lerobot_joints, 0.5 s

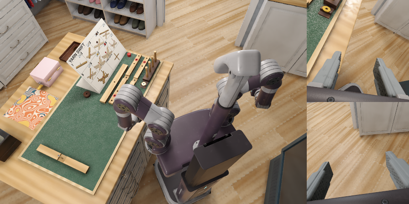R joints 104 -11 57 123 -67 -55 -172, 153 -510 153, 63 -60 -50, -66 -75 7, 94. L joints 45 -6 47 135 -99 -56 -156, 292 164 143, 52 -64 -57, -62 -74 27, 58. Torso joints 757. Base. Camera -297 321 1214, 48 -17 -86, -38 -92 -3
{"right_j1.pos": 104.0, "right_j2.pos": -11.4, "right_j3.pos": 56.8, "right_j4.pos": 123.3, "right_j5.pos": -66.8, "right_j6.pos": -55.1, "right_j7.pos": -172.4, "right_grip.pos": 100, "left_j1.pos": 45.3, "left_j2.pos": -6.5, "left_j3.pos": 46.9, "left_j4.pos": 135.2, "left_j5.pos": -99.4, "left_j6.pos": -56.2, "left_j7.pos": -155.7, "left_grip.pos": 62, "t1.pos": 757.2, "forward.pos": 0.0, "left.pos": 0.0, "turn_left.pos": 0.0}

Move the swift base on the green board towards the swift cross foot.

{"right_j1.pos": 104.0, "right_j2.pos": -11.5, "right_j3.pos": 56.8, "right_j4.pos": 123.3, "right_j5.pos": -66.6, "right_j6.pos": -55.1, "right_j7.pos": -172.5, "right_grip.pos": 100, "left_j1.pos": 69.6, "left_j2.pos": -2.0, "left_j3.pos": 44.3, "left_j4.pos": 129.2, "left_j5.pos": -106.3, "left_j6.pos": -52.5, "left_j7.pos": -152.2, "left_grip.pos": 62, "t1.pos": 757.2, "forward.pos": 0.0, "left.pos": 0.0, "turn_left.pos": 0.0}
